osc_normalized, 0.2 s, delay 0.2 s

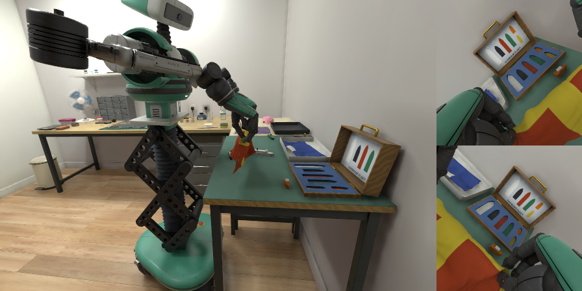R 373 -297 173, 1 0 -100, 98 18 1, 0, tips 23 47 121, 24 59 127, 5 43 120, -10 43 56, -22 42 51. L 378 -101 176, 1 0 -100, -99 17 -1, 0, tips 14 -48 121, 17 -57 126, 4 -31 116, -10 -43 56, -22 -42 51. Base. Camera 378 -902 347, -14 94 -30, 99 14 -4

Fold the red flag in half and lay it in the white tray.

[0.000, 0.000, 0.000, 0.000, 0.000, 0.000, 1.00, 0.000, 0.000, 0.000, 0.000, 0.000, 0.000, 0.000, 0.000, 0.000, 0.000, 0.000, 0.000, 0.000, 0.000, 0.000, 0.000, 0.000, 0.000, 0.000, 0.000, 0.000, 1.00, 0.000, 0.000, 0.000, 0.000, 0.000, 0.000, 0.000, 0.000, 0.000, 0.000, 0.000, 0.000, 0.000, 0.000, 0.000, 0.000, 0.000, 0.000]
